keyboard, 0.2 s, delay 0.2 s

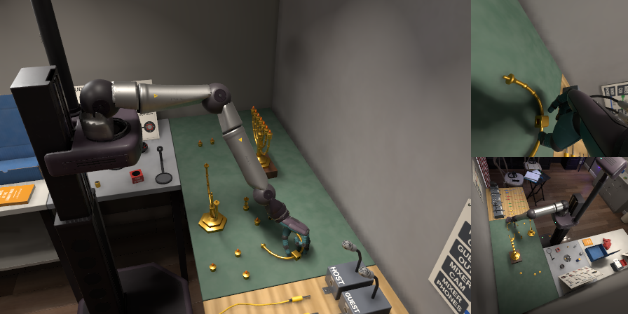R 215 994 843, 1 90 -44, 100 -1 2, 27, tips 15 18 125, 15 76 125, 7 44 74, -10 40 66, -21 39 59. Base. Camera 1024, 0 58 82, 100 0 0

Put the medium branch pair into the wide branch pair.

-
